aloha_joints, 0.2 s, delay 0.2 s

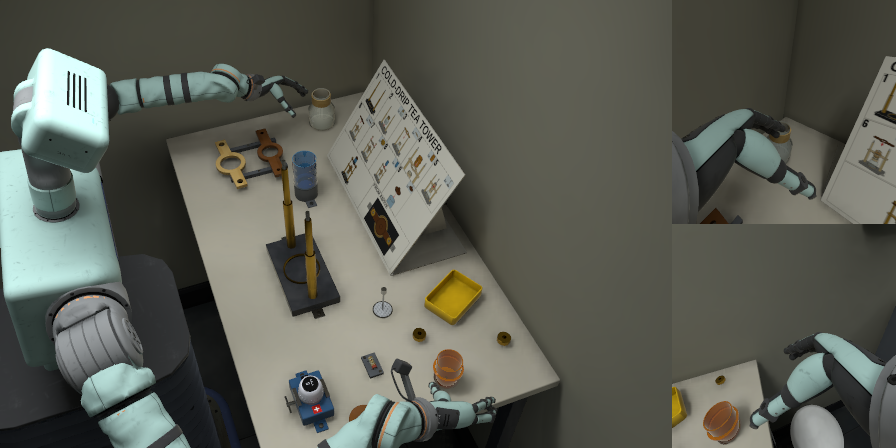R joints 20 57 1 98 65 -54 87, 591 -403 939, 49 59 -64, 77 -64 0, 81, tips 13 -10 103, 18 89 104, 3 90 105. L joints 18 67 -9 91 50 -40 106, 594 481 905, 63 -46 -63, -59 -81 0, 78, tips 13 6 105, 18 -85 105, 3 -85 105. Torso joints 222. Base. Camera 206 -866 2012, 22 63 -75, 94 -35 -1
[0.306, 1.166, -0.159, 1.587, 0.879, -0.694, 1.853, 0.97, 0.013, 0.006, 0.105, 0.018, -0.085, 0.105, 0.003, -0.085, 0.105, 0.343, 1.000, 0.019, 1.717, 1.138, -0.951, 1.517, 1.00, 0.013, -0.010, 0.103, 0.018, 0.089, 0.104, 0.003, 0.090, 0.105, 0.222, 0.000, 0.000, 0.000]

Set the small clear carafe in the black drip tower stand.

[0.354, 0.937, -0.045, 1.515, 0.529, -0.931, 2.144, 0.97, 0.013, 0.006, 0.104, 0.018, -0.085, 0.105, 0.003, -0.085, 0.106, 0.344, 0.999, 0.019, 1.717, 1.137, -0.950, 1.517, 1.00, 0.013, -0.010, 0.103, 0.018, 0.089, 0.104, 0.003, 0.090, 0.105, 0.222, 0.000, 0.000, 0.000]
